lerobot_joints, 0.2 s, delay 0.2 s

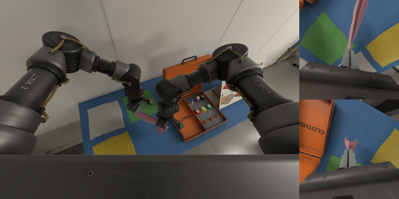R joints 82 7 -114 118 -71 -19 141, 351 -80 175, 0 0 -100, -86 51 0, 2. L joints 88 7 -119 101 -62 -8 -118, 444 77 176, 0 0 -100, -86 51 0, 3. Torso joints 919. Base. Head 0 57. Camera 120 0 801, 54 0 -84, 0 -100 0
{"right_j1.pos": 81.9, "right_j2.pos": 7.2, "right_j3.pos": -114.3, "right_j4.pos": 118.3, "right_j5.pos": -71.3, "right_j6.pos": -18.7, "right_j7.pos": 140.6, "right_grip.pos": 2, "left_j1.pos": 87.6, "left_j2.pos": 7.2, "left_j3.pos": -118.6, "left_j4.pos": 101.2, "left_j5.pos": -62.2, "left_j6.pos": -7.6, "left_j7.pos": -117.7, "left_grip.pos": 3, "t1.pos": 918.6, "forward.pos": 0.0, "left.pos": 0.0, "turn_left.pos": 0.0, "pan.pos": -0.1, "tilt.pos": 57.3}

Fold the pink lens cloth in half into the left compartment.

{"right_j1.pos": 81.9, "right_j2.pos": 6.7, "right_j3.pos": -113.9, "right_j4.pos": 117.8, "right_j5.pos": -71.6, "right_j6.pos": -18.3, "right_j7.pos": 142.9, "right_grip.pos": 1, "left_j1.pos": 88.0, "left_j2.pos": 7.1, "left_j3.pos": -118.8, "left_j4.pos": 100.2, "left_j5.pos": -61.7, "left_j6.pos": -7.0, "left_j7.pos": -120.7, "left_grip.pos": 1, "t1.pos": 918.6, "forward.pos": 0.0, "left.pos": 0.0, "turn_left.pos": 0.0, "pan.pos": -0.1, "tilt.pos": 57.3}
